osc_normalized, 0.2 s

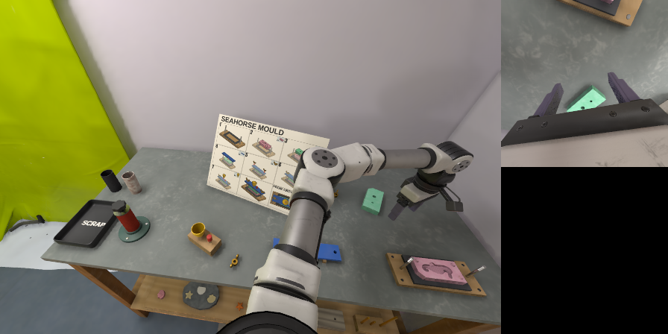R 739 -393 86, 0 1 -100, -55 84 1, 84. Base. Camera 253 17 621, 74 15 -66, 20 -98 0

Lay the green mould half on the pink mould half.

[0.241, 0.100, -0.054, 0.002, 0.006, -0.477, -0.53, 0.000, 0.000, 0.000]
